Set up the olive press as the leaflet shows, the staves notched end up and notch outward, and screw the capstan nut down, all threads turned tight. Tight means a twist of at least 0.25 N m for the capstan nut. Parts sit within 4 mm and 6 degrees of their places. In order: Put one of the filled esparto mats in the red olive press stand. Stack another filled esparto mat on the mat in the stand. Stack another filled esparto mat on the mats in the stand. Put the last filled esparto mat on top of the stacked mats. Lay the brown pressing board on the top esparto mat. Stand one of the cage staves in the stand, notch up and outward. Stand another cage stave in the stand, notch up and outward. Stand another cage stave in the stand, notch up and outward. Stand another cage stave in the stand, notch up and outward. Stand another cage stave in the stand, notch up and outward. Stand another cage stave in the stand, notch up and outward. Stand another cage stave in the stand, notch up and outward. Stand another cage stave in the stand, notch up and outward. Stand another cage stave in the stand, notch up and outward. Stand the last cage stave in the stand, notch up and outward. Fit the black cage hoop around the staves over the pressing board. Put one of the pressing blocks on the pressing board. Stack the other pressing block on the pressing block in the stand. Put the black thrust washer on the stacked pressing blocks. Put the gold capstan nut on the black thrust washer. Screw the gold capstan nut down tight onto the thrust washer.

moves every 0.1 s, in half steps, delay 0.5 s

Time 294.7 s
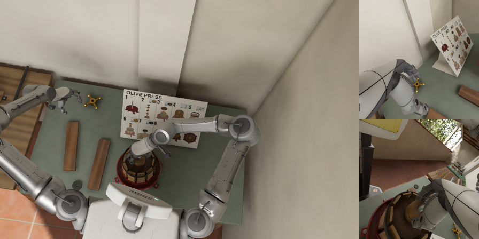C564 R496881381499600499404499472044t514520634i526579635m507582635r489547560e596794383 L411886446522596483440500420070t512492634i526406635m507406635r489457571e362791365

R502494497t500498500i500503500m500503500 L514534396511568498500t500502500r500500501e488522489
R504474498t499494500i500508500m500507500r500499503 L514534396511568498500
R504450498t499491500i499511500m500509500r500499506 L514534396510566499500
R511428502498500499500t499491500i499511500m500509500r500499506 L512536395510568499500
R524418511494504498500m500505500r500499506 L512536395508568498500e499514504
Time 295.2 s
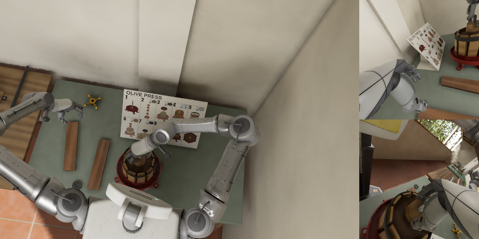C564 R496881381499600499404499472049t513517634i527581635m507584635r489547560e596794383 L413894424513598483409505459054t513483634i526413635m507412635r489457571e356797359

R558436529486510500500r500498505 L513536393507568500500e503510509
R587462546477514499500r500498504 L515534395509568501500
R603480554473516497500 L516536396510568499500
R603488554473516497500 L514536396510568499500
R602496553473516497500 L509536396510568499500e506514516
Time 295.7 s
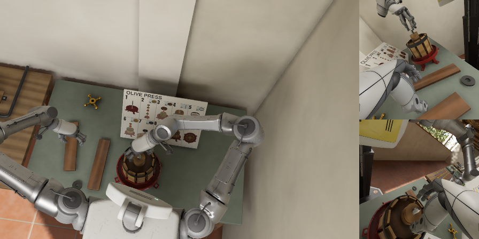C564 R498867382500600498404499473070t512508634i526594635m507595635r489545567e601787378 L415903400506599488401508514059t512487634i526412635m507411635r489457572e354801356

R600504552473516497500 L509536400510564499500
R600516552473516497500 L508542423507548500500
R602528553473516497500 L507548450504530501500
R601534555473516497500 L504532476502514501500
R602536553474516495500
